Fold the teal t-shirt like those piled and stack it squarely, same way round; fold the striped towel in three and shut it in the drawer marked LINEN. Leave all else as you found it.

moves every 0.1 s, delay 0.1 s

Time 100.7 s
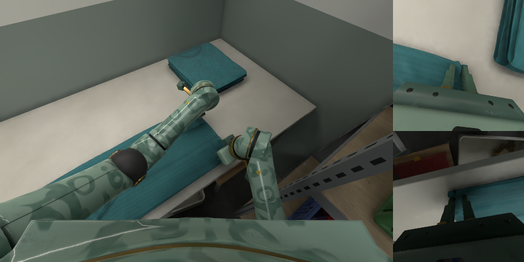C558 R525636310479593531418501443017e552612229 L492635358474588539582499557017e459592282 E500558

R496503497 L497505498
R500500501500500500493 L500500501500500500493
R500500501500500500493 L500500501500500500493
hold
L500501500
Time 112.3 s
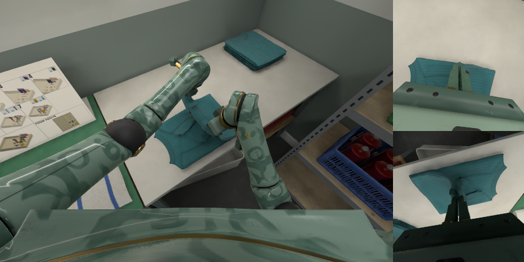C558 R518625330479593532418501443004e555610255 L485625377474588539582499557004e460580295 E500558

B494509500
B497504500
hold
hold
hold
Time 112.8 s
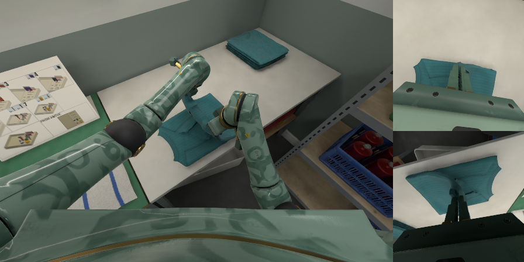C558 R518625329479593531418501443004e554610255 L485625377474588539582499557004e459580295 E500558

hold
hold
hold
hold
hold
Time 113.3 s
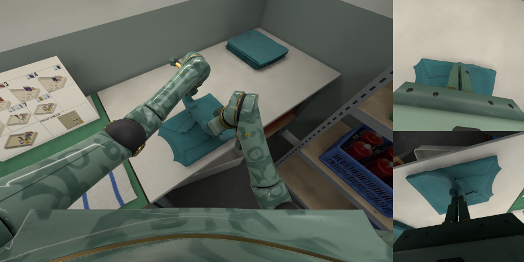C558 R518625329479593531418501443004e554610255 L485625377474588539582499557004e459580295 E500558

hold
Re510500504
R500499500e527498512
Re537494518
Re538491520
R500499500e537489520
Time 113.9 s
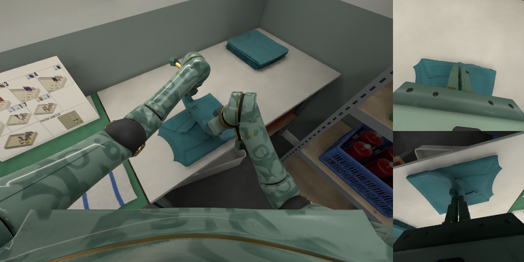C558 R518625329480593532418502443004e568607262 L485625377474588539582499557004e459580295 E500558

R500499500e535486521
Re529486518
hold
hold
R500499500
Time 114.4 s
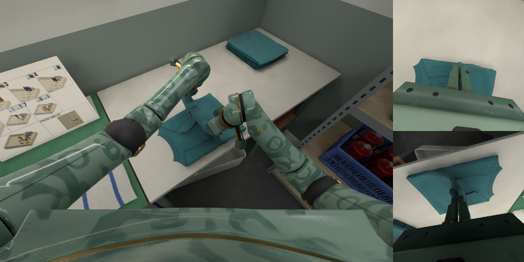C558 R518625329479593531418501443004e579602269 L485625377474588539582499557004e459580295 E500558

hold
hold
hold
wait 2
R497501498501500499500 L497501498501500499500
R495503496502500498500 L495503496501500498500
